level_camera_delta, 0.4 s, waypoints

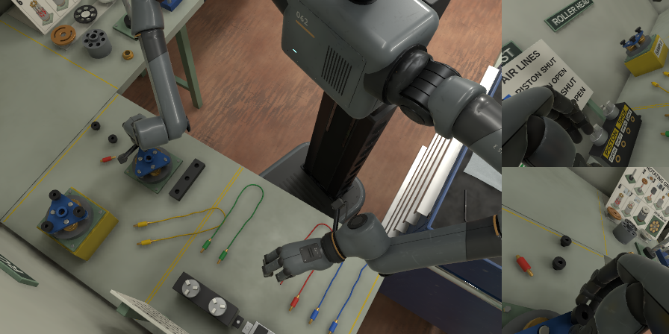R -333 1076 547, -1 100 0, -60 0 80, 22, tips 17 27 123, 25 66 125, 6 65 125, -14 43 56. L 57 953 167, -34 93 -16, 90 37 22, 36, tips 17 -21 124, 26 -73 125, 6 -73 125, -13 -40 67. Camera 2023, -1 92 40, 100 1 0

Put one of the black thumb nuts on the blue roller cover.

R502501498500501500513t500494500i501508499m500508500r500499504 L500500500500500500499t500500500i500500500m500500500r500500500
